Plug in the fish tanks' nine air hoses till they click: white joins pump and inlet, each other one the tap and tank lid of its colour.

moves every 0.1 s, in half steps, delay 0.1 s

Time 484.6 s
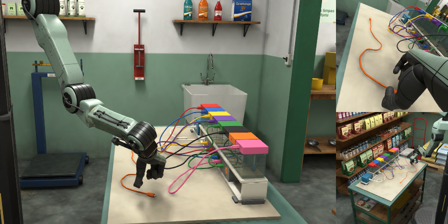C514 R482638527483598508544500590026t522525629i522587630m508553589r487548580e420567549

hold
R503498502491516511500t500503500i500497500
R505498504484534523500t500506500i501494500
R506498505480548528500t500509500i501491500
R506496505475556528500t500510500i501490500
R506496502473564527500i500495500
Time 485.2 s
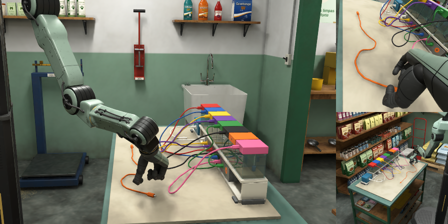C514 R482638527470595504562516577017t522531629i523581630m508553589r487548580e419569554

R505496504473568524500t500503500
R502496504471570520500t500500498i501493497m500500498r500500498
R502496504472570516500t500495500i500498500m499500500r500501500
R500498503476570511500t500499501r500500501
R500498503475572508500t500502501i500501501m500500501r500500501
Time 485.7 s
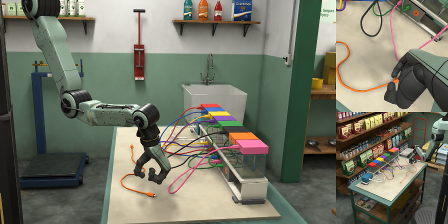C514 R482636528453588506587546517007t522536628i524572629m508553588r487549579e414575564

R498500503475572506500t501511496i502490496m500500498r500500498
R495500503475570503500t500501500i500500501m500500501r500499500
R493502505476568498500t500501500i500500501m500500501r500500501
R492504507475566496500t500497502i499505502r500500501
R489506507475564493500
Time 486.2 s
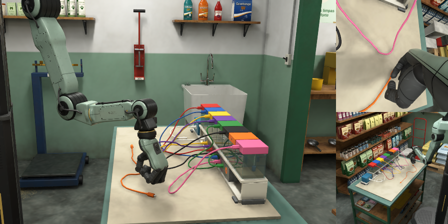C514 R482636529458589517573545449003t522540628i524571630m508553589r487548580e407579573

R489506507475564490500
R487508510473562486500
R484508510473558483500
R483506512473554479500
R482504513476552473500
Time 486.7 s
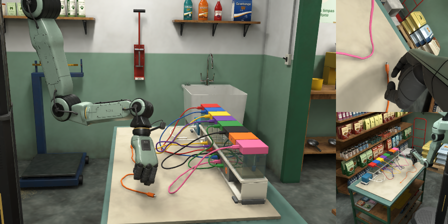C514 R479638531479597514532520407005t523539629i524573631m508553590r487548580e398583581

R480504515477550471500
R480504515479548468500
R480504515480544464500
R478504515482542462500
R475504516484540462500
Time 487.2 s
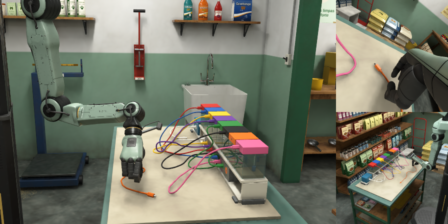C514 R475639534511599495487496401005t523539629i524573631m508553590r487548580e385585588

R475504516487538459500
R479510514488532464500
R485518509493520477500
R493516502497510488500
hold
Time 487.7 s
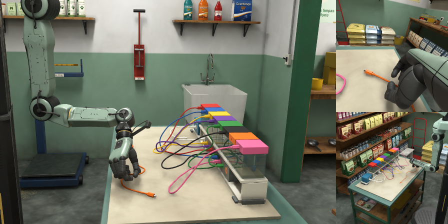C514 R471641537538589475456494411005t523539629i524573631m508553590r487548580e374585590

hold
R504500498
R521502481
R540504463
R549512455
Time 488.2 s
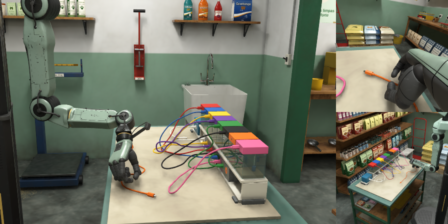C514 R472642535540588474454495411005t523539629i524573631m508553590r487548580e375585590

R549518455
R537522466
R523526480
R509528492
R501526498
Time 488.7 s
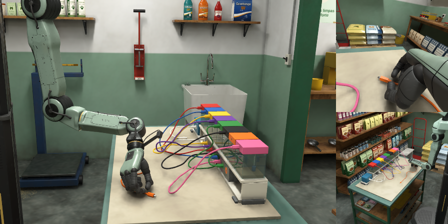C514 R483648525539588475454495411005t523539629i524573631m508553590r487548580e389585587

R499516502
Rt499500501
R498510499
Rt498499502
Rt498499502
